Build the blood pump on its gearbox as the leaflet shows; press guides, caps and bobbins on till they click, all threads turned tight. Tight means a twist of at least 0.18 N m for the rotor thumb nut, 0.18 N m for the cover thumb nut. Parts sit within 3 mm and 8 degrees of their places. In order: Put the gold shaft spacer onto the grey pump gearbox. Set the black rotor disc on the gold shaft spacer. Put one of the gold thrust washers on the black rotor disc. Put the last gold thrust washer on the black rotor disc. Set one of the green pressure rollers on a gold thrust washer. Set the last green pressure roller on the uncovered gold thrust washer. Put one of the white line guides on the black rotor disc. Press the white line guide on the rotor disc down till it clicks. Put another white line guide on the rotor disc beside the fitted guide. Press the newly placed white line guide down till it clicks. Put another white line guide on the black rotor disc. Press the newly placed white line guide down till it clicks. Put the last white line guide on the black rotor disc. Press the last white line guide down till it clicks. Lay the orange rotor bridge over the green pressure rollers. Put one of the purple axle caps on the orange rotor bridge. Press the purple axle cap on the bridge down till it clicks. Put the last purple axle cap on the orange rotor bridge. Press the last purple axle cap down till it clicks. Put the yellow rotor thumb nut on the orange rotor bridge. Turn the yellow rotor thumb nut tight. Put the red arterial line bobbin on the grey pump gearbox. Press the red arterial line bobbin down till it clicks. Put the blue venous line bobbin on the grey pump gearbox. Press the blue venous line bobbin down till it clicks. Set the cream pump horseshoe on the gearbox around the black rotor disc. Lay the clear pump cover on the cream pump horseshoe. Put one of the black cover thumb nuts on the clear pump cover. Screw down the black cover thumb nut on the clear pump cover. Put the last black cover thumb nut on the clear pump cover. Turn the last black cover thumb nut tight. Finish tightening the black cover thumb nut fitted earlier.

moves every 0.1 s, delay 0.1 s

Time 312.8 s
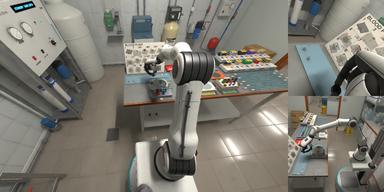C550 R520641429500600501435499576008t525546653i526586656m509564589r486560580l469559573e540542309

R541485472
R542485471
R541486471
R541486472498499499500
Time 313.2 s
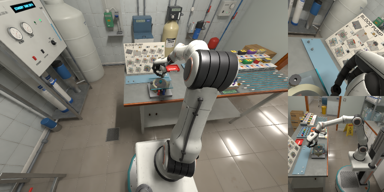C550 R538635417500600501435499576008t525546653i526586656m509564589r486560580l469559573e544537298

R541486472
R538491474499499500500
R532502477499499500500
R522513484
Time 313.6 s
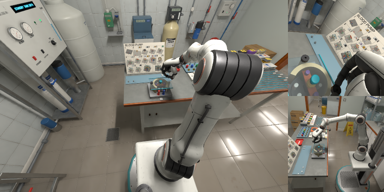C550 R552631408500600501434499576008t525546653i526586656m509564589r486560580l469559573e546535292

R512520492
R505517497
R501508498
hold
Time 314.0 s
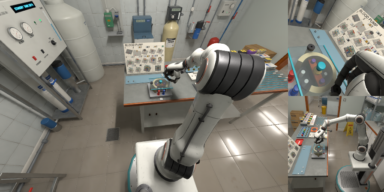C550 R557638404500600500434500575008t525546653i526586656m509564589r486560580l469559573e548535293

hold
hold
R500500500501500499500
R500502500502500498500
R500503499503500498500
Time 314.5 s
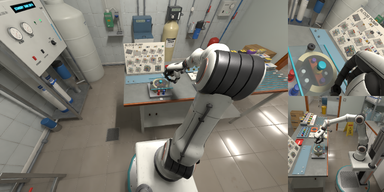C550 R557638404501600500434500575008t525546653i526586656m509564589r486560580l469559573e548535293

R500503499
R500504499t502512496r500501499
R500504499501500500500
R500504499
